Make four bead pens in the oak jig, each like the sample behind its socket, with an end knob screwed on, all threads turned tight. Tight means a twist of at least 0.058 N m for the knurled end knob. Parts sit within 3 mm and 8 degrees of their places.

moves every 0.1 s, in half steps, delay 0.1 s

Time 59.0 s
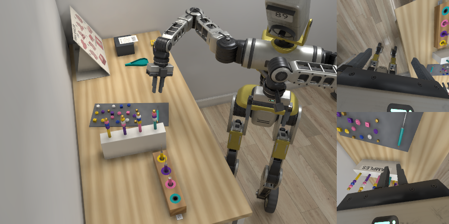C544 R484740529487594469593522528020e531685606 L582698440500600500404500527110e653656442

R493612556513540472500e485510492
R495608538514536476500e474510490
R499592522512528482500e467512484
R500570508507518489500
R498548500503508497500
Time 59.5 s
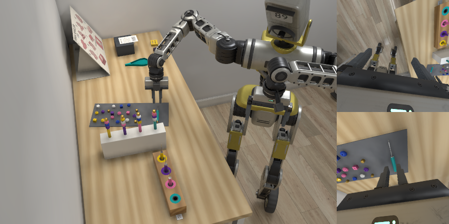C544 R483766538500598480600501501020e525688603 L582698440500600500404500527110e653656442

R499526498
R500510498
hold
hold
hold
R500514498500500498500
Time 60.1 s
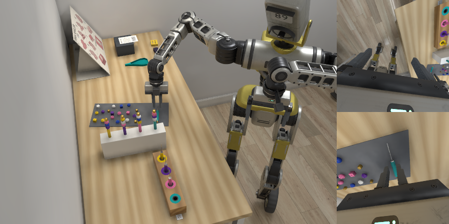C544 R483770538499598481600501500020e523689602 L582698440500600500404500528110e653656442

R499528496
R499534494
R499530494
R501522496e493512494
R501516496
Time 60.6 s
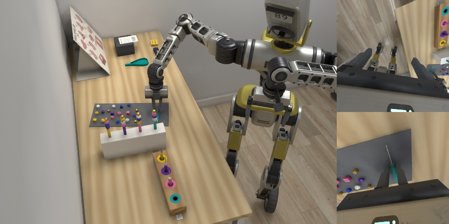C544 R483777537500598481600500500020e520691600 L582698440500600500404500528110e653656442

hold
hold
hold
hold
R500500500500500500480
hold
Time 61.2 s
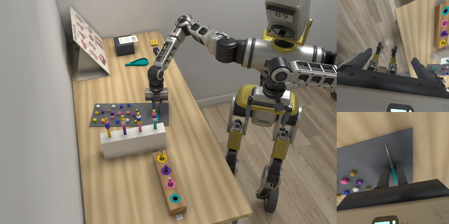C544 R483778536500598481600500500020e519692600 L582698440500600500404500527110e653656442

hold
hold
R500490500
R500470500
R509446498
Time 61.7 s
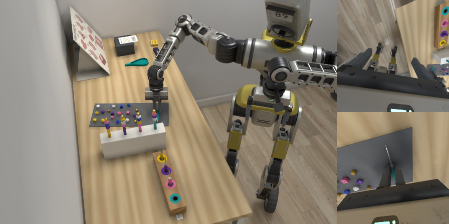C544 R483777536500598481600500500012e520691600 L582698440500600500404500528110e653656442

R526426496e528480519
R542416479e527480517 Le500498502
R552414455e507482504 Le500500502
R554420428e478490487
R551430411e450498468
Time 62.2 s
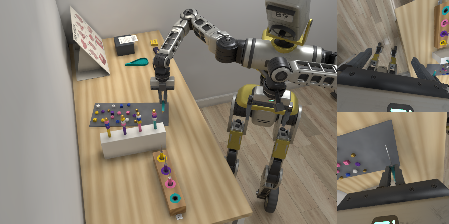C544 R492756530500598481600500500012e525686603 L582698440500600500404500527110e653655442

R548444400498494501500e430502449
R541454393497488505500e416506435
R536462389492476515500e417506423
R528468389485460527500e428506420
R524476397484450533500e440508424
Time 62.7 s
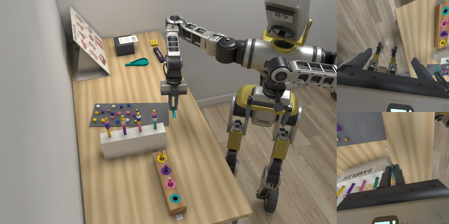C544 R503742502494597477599509513012e506686589 L582698440500600500404500528110e653655442

R518480404485448538500
R515484409487448540500
R514486413490450543500
R511488418492452545500
R508490420495454546500
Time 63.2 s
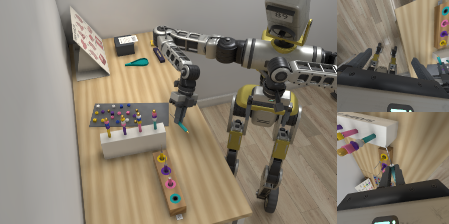C544 R508737476475588459572545553012e492687566 L582698440500600500404500527110e653655442

R508492422497456549500
R508492422498456551500
R506494423502458552500
R505494425504462552500
R504496423506464555500e501512414
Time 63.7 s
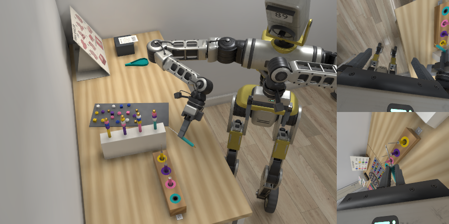C544 R510735453455569443512567573012e486692537 L582698440500600500404500528110e653655442

R504498423507466557500e508508414
R502498422509468558500
R502500422511470558500
R498504419511474558500
R497508417513476558500
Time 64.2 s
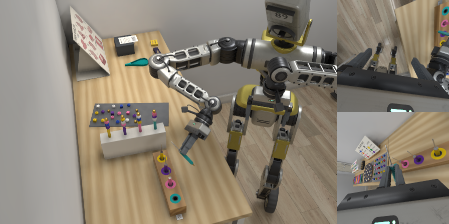C544 R510735431441547434456550575012e490695515 L582698440500600500404500528110e653655442

R493512414515480559500
R486520410517482561500e538508425
R478530419516486557500e538504433
R468536435513490548500e532512452
R471538458511494533500
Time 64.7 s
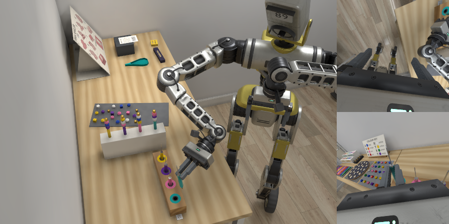C544 R507740410433524430430511571012e498697499 L582698440500600500404500528110e653655442

R479534483507498516500
R489522495503500505500
R496512501
hold
hold
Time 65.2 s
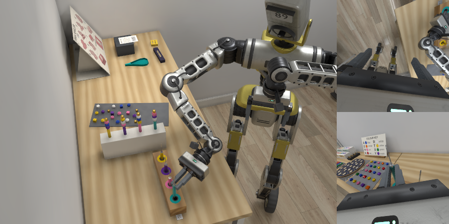C544 R503747407432519430428500570012e501700494 L582698440500600500404500528110e653655442

hold
R498506500498500500500
R498514501
R500522502
R500528500
R500526500
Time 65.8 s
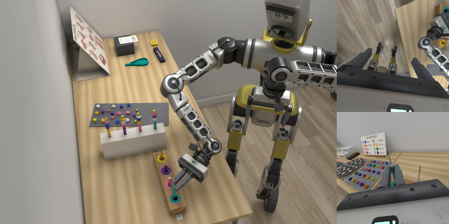C544 R503751407432519429428501570012e502703494 L582698440500600500404500528110e653656442

R498522500
R498524501
R498534501
R496528499
R496522501
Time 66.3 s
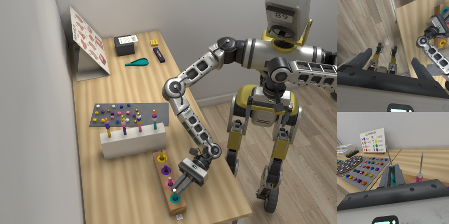C544 R503757407432519429428501569012e504706493 L582698440500600500404500527110e653656442

R496518501
R496516501
hold
hold
R494508501
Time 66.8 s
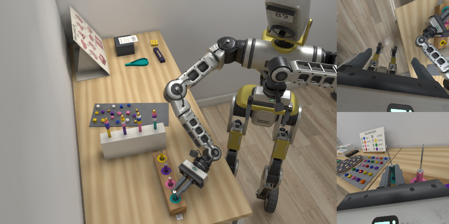C544 R504759407432518429428501569012e505708493 L582698441500600500404500528110e653655442

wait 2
R498502500
R502498500
R502500500
R502504500
R502506500
R502506500
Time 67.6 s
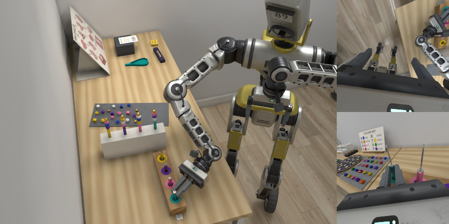C544 R504759407431518429428500570012e505708493 L582698440500600500404500528110e653656442

hold
hold
hold
R502502500500500498512
hold
hold
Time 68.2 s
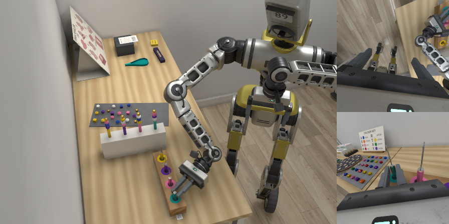C544 R504760407432519429428501570025e505708492 L582698440500600500404500528110e653655442

hold
R506496508
R519494523
R531476534500502492500e488482507
R537450537501504480500
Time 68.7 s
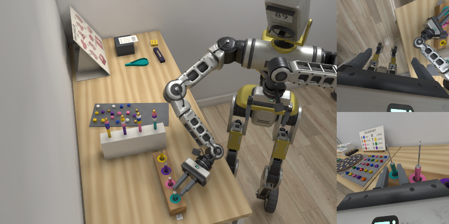C544 R508758411432521430429503570024e504707494 L582698440500600500404500528110e653656442

R529432552502508466500
R511428576503512451500
R494436597503516443500
R481450610504522439500
R474464619506526438500
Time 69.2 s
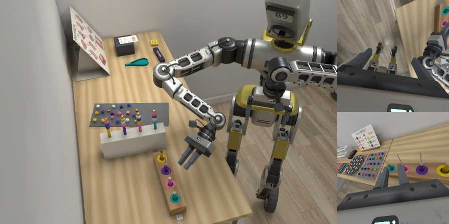C544 R510741433440551439445530578024e491696514 L582698440500600500404500528110e653656442

R473474623508530440500
R475482626510534441500
R474488628511536443500
R476492630513538445500
R476494630516540448500
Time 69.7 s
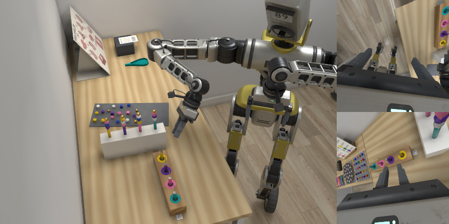C544 R503736467461583460492540591024e487689551 L582698440500600500404500528110e653656442

R476496630517542453500e533496625
R474500629521542456500e547506616
R470502629522542460500e550512604
R464504627523540464500e553510590
R459506624522536468500e554504578
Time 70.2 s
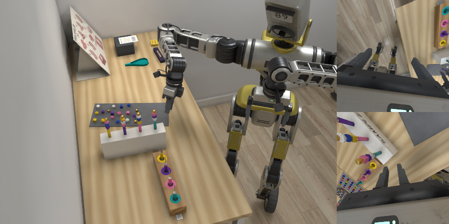C544 R495736501487598487539517591024e499690581 L582698440500600500404500528110e653655442

R450508620523534472500e548500560
R434512608517526481500e541500544
R414516589508512492500e532500532
R400520577e522500521
R395524570e508500508
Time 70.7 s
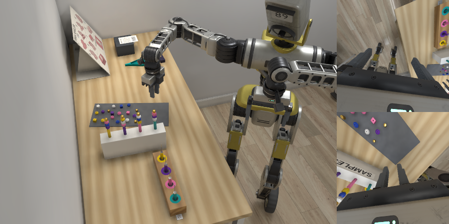C544 R476740528501600499556500583024e510690593 L582698440500600500404500527110e653655442

R394530566e499500498
R393536561e487502487
R391542555e477502476
R390550548e465504463
R392558539e460506452
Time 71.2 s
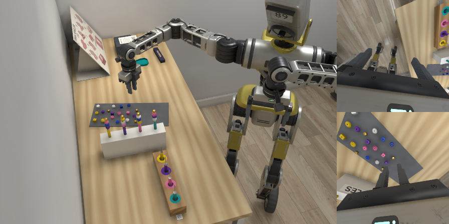C544 R448750545501600499556500583024e505691588 L582698440500600500404500527110e653656442

R395568527e450510433
R407570511
R425566497
R448552492
R473536494
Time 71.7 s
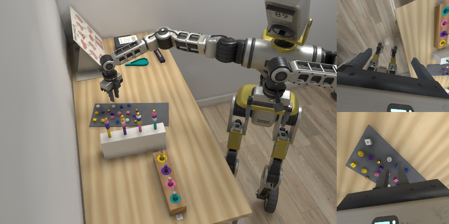C544 R426767548501600500556500583024e493692568 L582698440500600500404500527110e653655442

R488522497
R496510499
hold
hold
hold
R500516498
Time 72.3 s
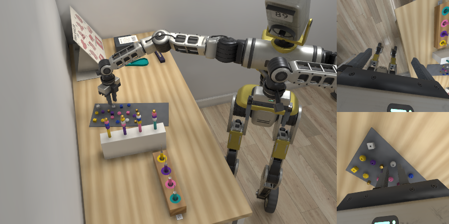C544 R425770547500600500556500583024e491692566 L582698440500600500404500528110e653655442

R502530499
R502534499
R500530500
R498522500501502502500
R498514500
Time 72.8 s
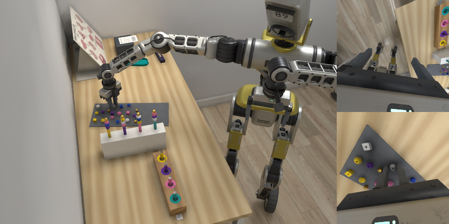C544 R425777547500600500556500583024e490692561 L582698440500600500404500528110e653655442

R500508500500500500500
R500502500
hold
hold
hold
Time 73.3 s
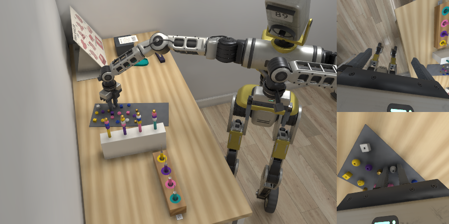C544 R425779547499600500556500583024e489692560 L582698440500600500404500528110e653655442

hold
hold
R502502499
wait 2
R500500500500500500487
hold
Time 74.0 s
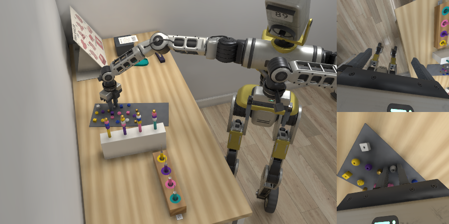C544 R426779547499600500556500583023e490692560 L582698440500600500404500528110e653655442

hold
hold
R500498500
R500480500
R500456498
R503430497500506498500
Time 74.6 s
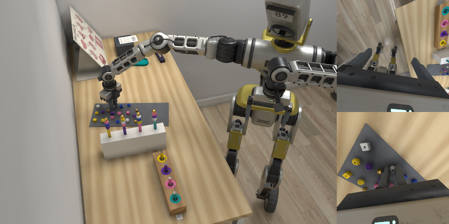C544 R426776547499600500556500583017e491692564 L582698440500600500404500528110e653655442

R506408491500514498500
R514394476500520500500
R521386464500524500500
R530390450500528500500
R538400435500530498500
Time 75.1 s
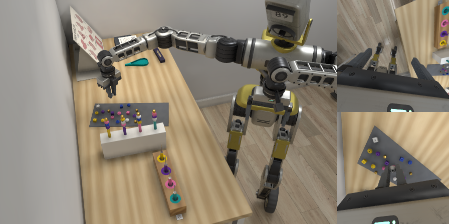C544 R428752542499600500567501574017e494691572 L582698440500600500404500528110e653655442

R545410422500530498500
R549420413500532498500
R552430407500534498500
R556438402500536498500
R558448399500536498500
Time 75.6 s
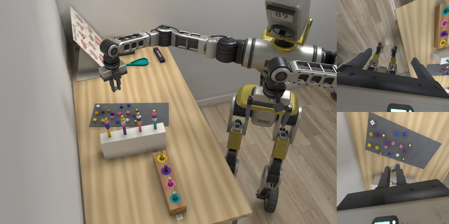C544 R441727519499600500588501548017e492688567 L582698440500600500404500528110e653655442

R559454397498536500500
R559460395498538500500
R559466395500540498500
R560472393500540498500
R560476393500538500500e492480420
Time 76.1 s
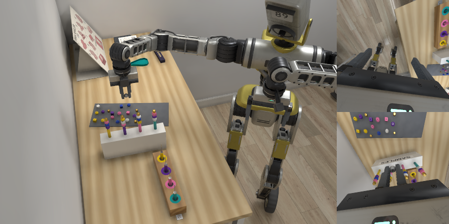C544 R456716493499600500598501519017e488686553 L582698440500600500404500528110e653655442

R562480393500538500500e496476419
R562484391498540500500
R560492391498540500500
R561496389500538500500
R561500389500536500500
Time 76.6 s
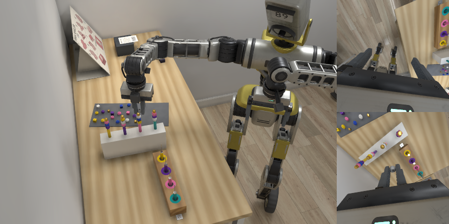C544 R474711461500600501598500479017e488680525 L582698440500600500404500528110e653655442

R562506391500536500500
R562514393498536500500
R560520391498534501500
R560528393500532502500
R559536395500530500500
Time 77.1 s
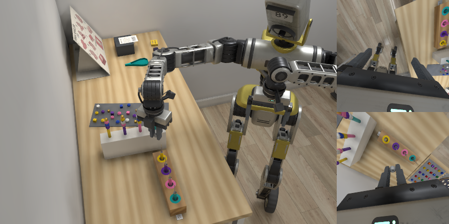C544 R491714431500600501586501448017e499679497 L582698440500600500404500528110e653655442

R554552402498528500500
R547564412498524501500
R533572436498520501500
R519570461500516502500
R506556483500510500500e520516486
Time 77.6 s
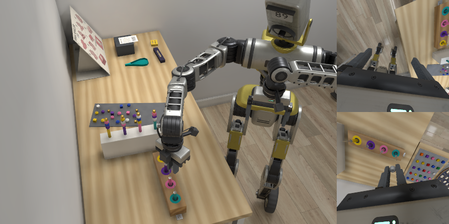C544 R503728409500600501572501431017e514683480 L582698440500600500404500528110e653655442

R501538494e504508499
R498518500e497510503
R500506500e497508503
hold
hold
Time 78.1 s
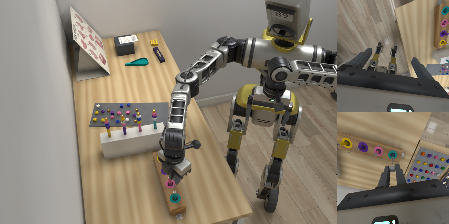C544 R504737407500600501569500428017e516686478 L582698440500600500404500528110e653654442

R496516499
R494526499
R496530499
R500524500
R500518500
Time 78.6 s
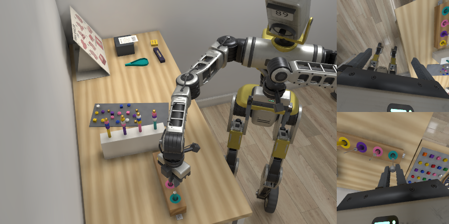C544 R503742407500600501569501428017e517689478 L582698440500600500404500528110e653654442

R500516500
R502528500
R503542503
R503550503
R502546500
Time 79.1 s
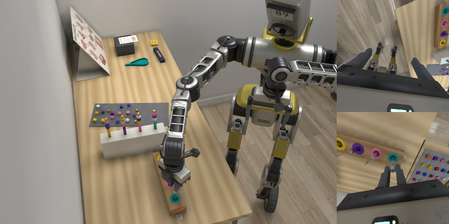C544 R504749407500600501569501428017e517692478 L582698440500600500404500527110e653654442

R500532498
R500516500
hold
hold
R500500500
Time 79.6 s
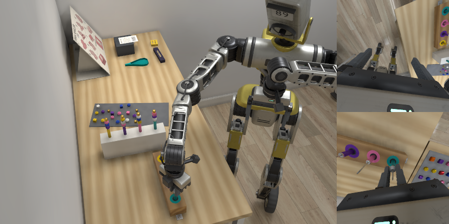C544 R504756407500600501569500428017e518696478 L582698440500600500404500528110e653654442

hold
R500500500500500500510
R500500500500500500508
R500498500
R500480500
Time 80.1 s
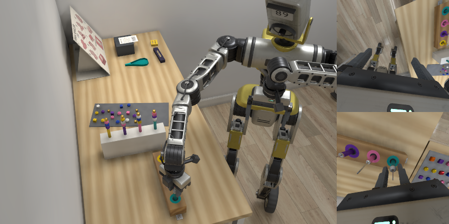C544 R504756407500600501569500428027e518696478 L582698440500600500404500528110e653654442

R500456500
R500430500
R500412502
R495398513e478448515 Le500500500
R489392528500502500500
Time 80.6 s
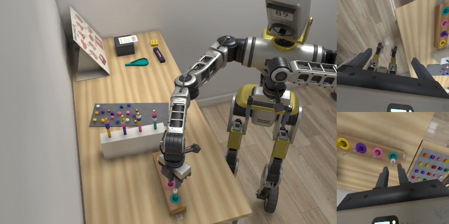C544 R504740408500600500569500428025e516690478 L582698440500600500404500528110e653654442

R478398550
R472410569
R466428586500502500500
R461442596
R458456603502502499500e443490594
